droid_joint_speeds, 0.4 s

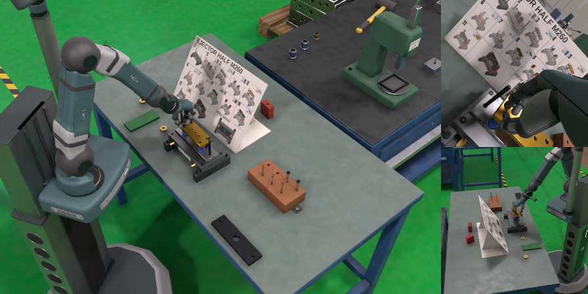R joints -63 11 137 -5 0, 244 397 149, 0 1 -100, 45 89 1, 14, tips 15 31 125, 24 60 126, 6 61 126. Torso joints 644. Base. Camera 809 -815 1411, -23 65 -72, 95 32 -1

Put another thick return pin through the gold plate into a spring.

[0.02, -0.10, -0.04, 0.15, 0.00, 0.86, 0.000, 0.003, 0.000, 0.000, 0.000, 0.000, 0.000, 0.000, 0.000, 0.000, 0.000, 0.000, 0.000]
